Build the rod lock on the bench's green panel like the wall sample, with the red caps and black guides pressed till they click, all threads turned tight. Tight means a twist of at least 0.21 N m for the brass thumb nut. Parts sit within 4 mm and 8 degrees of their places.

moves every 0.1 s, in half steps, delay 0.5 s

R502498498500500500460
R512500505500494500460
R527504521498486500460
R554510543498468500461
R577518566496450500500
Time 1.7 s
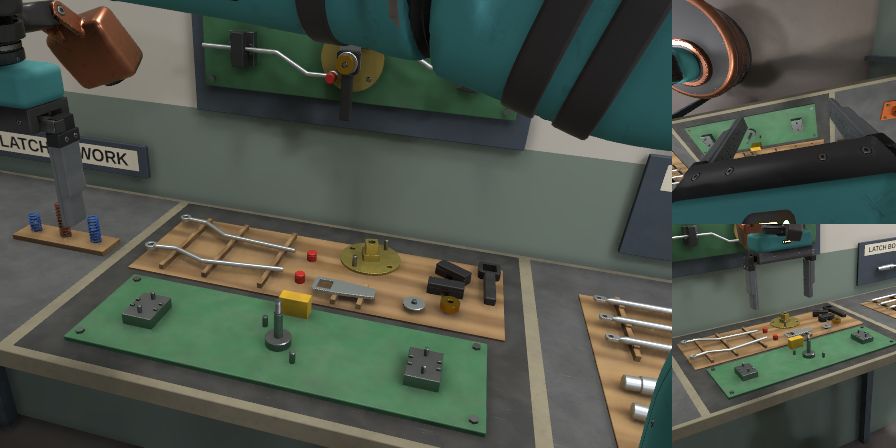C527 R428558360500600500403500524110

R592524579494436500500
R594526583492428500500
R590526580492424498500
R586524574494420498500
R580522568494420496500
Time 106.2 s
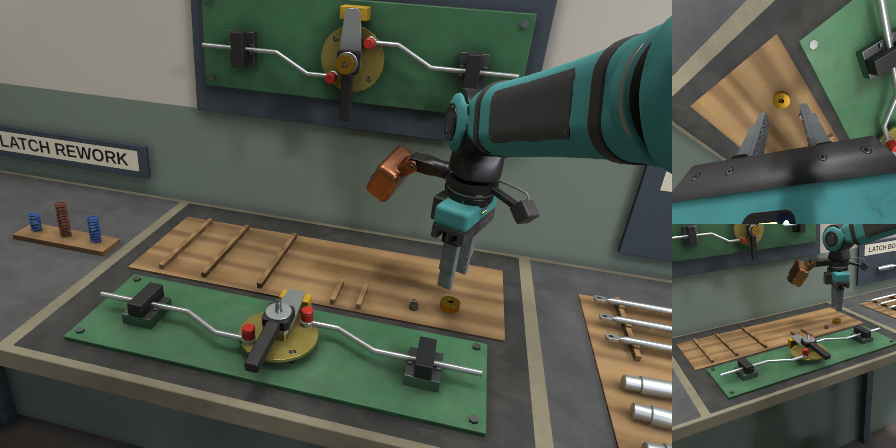C527 R546608419499600500442499418044

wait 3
R500498500
hold
hold
R500518498
R500540498
R500556498
R500556498
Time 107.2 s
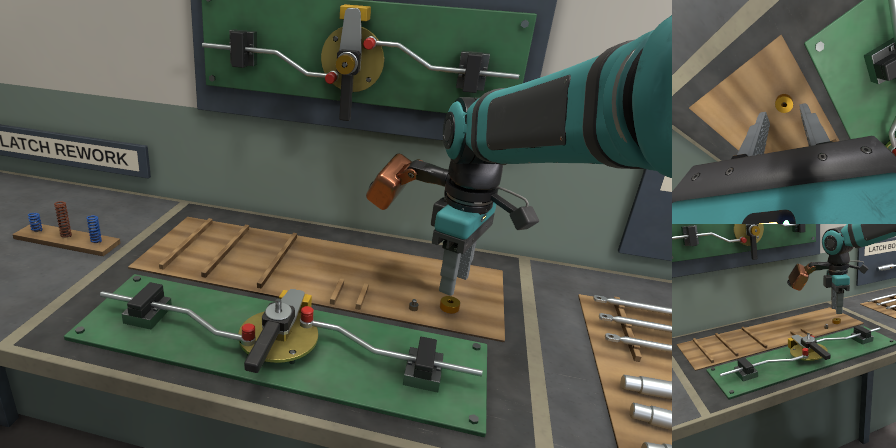C527 R547610419500600500443500418044

R500538498
hold
R500502498500500500500
hold
R500496498500500500460
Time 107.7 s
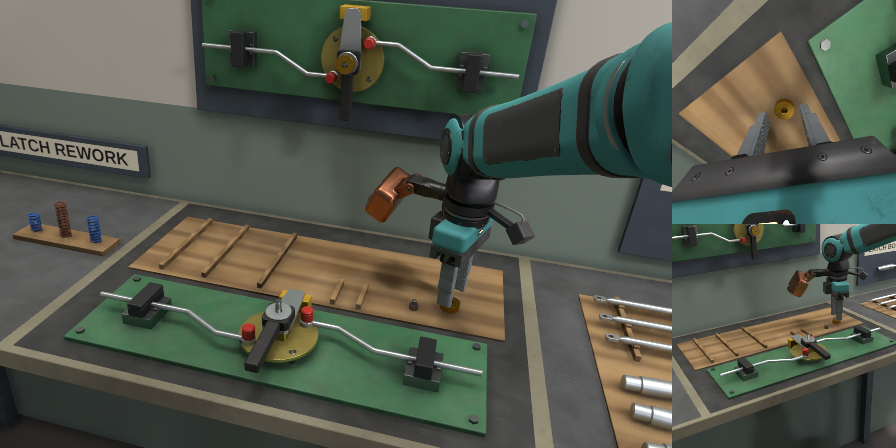C527 R547616419500600500443500418044

R500496498500500500460
R500496498500500500460
R500498498500500500490
R500498498500500500490
R500498498500500500490
hold
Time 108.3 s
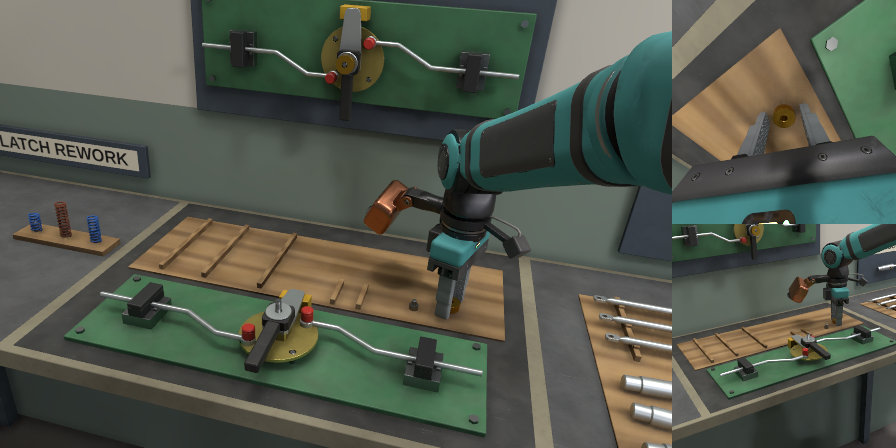C527 R547620419500600500443500418042

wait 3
R500476498500498500500
R498456496500490500500
R482432491500470500500
R463424484500450500500
R443430477500434500500
R435442473500426500500
R432458471500422500500
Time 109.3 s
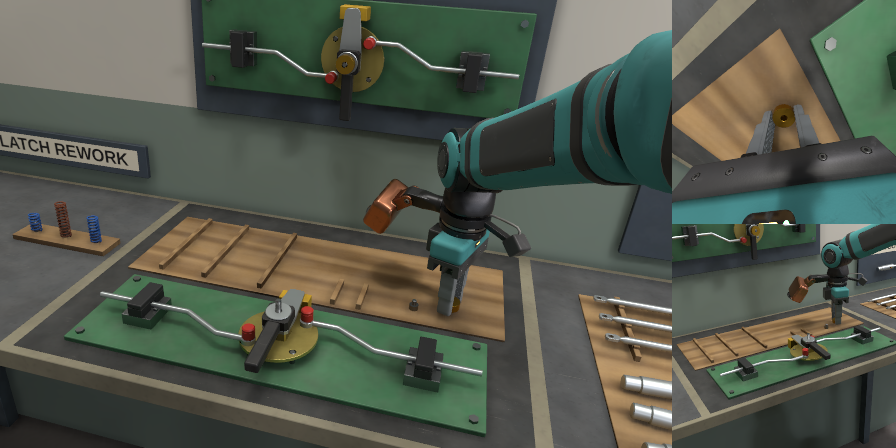C527 R547619419500600500444500417028

R433466473500420500500
R435474473498420502500
R435476473498422502500
R437482473498422502500
R437484473500422500500
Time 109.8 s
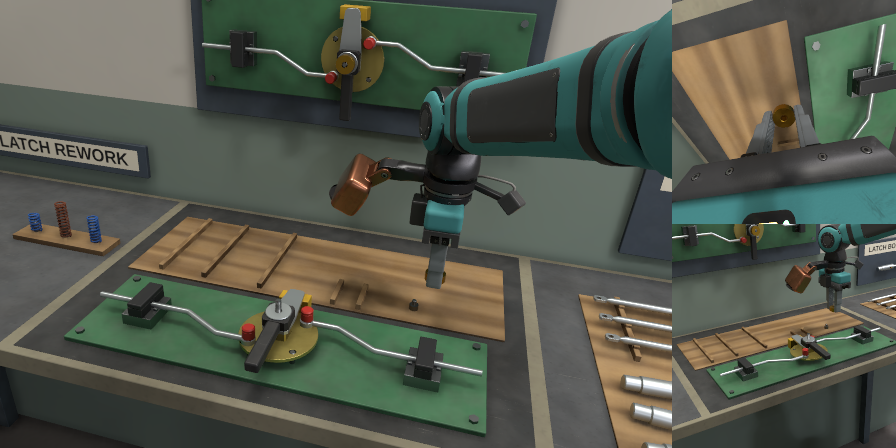C527 R537605415501600500482500402028

R439486473500422500500
R439486475500422500500
R437488475500422500500
R435490475500420500500
R435492473500420500500
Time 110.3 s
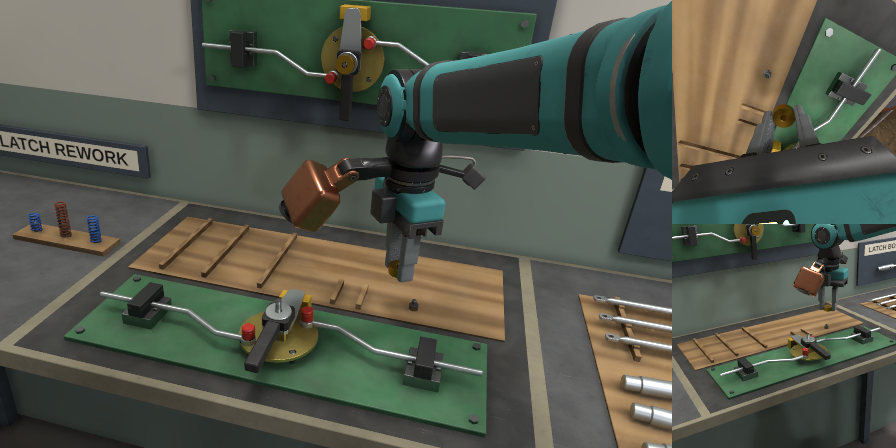C527 R523600410500600500540500408028

R432492471498422502500
R428494470498422502500
R424494468498422500500
R418498466500422500500
R416502466500428500500
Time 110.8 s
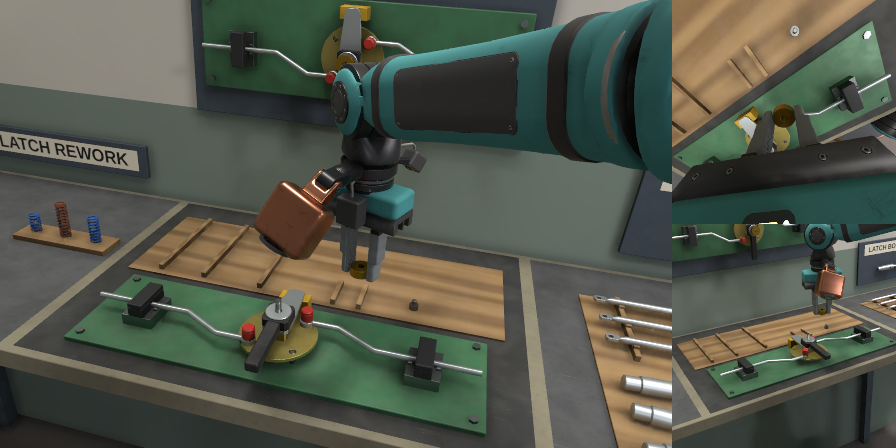C527 R509598404501600501585500447028

R426512470500442502500
R445518477500460502500
R471516485
R490506493500492500500
hold
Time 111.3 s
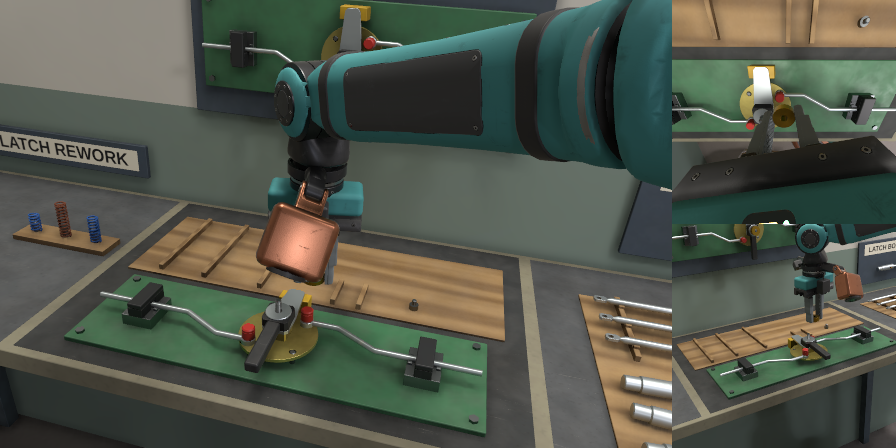C527 R493597398501600500600499503028

hold
hold
hold
hold
hold
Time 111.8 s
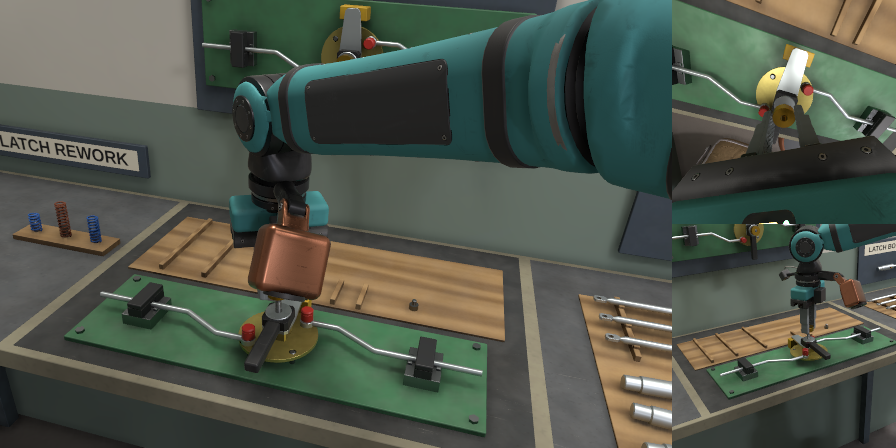C527 R484600394500600500596500526028

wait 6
R502498498
R502502498
R502506498
R502510498
R502512498
R502512498
R500512498
R500510498
R500510498
R502508498
